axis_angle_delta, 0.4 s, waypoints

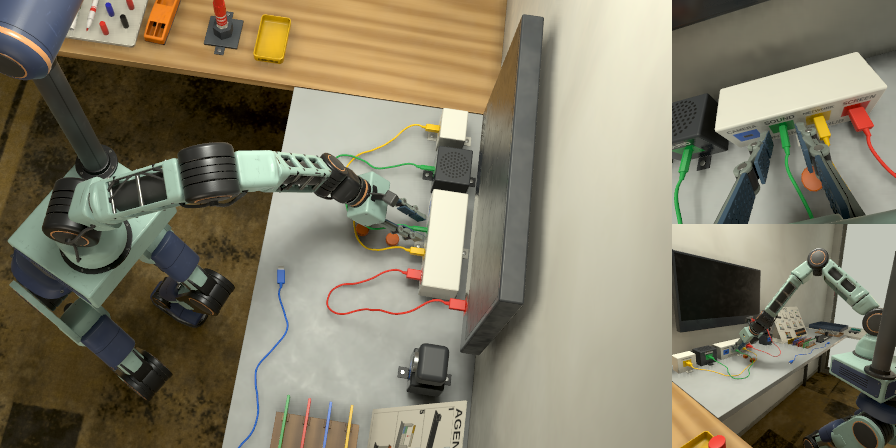R 549 434 58, 66 31 -69, 43 -90 0, 36. Base. Camera 735 -240 1721, -18 32 -93, 83 56 3

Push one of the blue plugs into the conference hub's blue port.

position: -0.6 -0.2 0.7; rotation: 0.02 -0.02 1.00 1.0; gripper: 3.6
base: 0.0 0.0 0.0
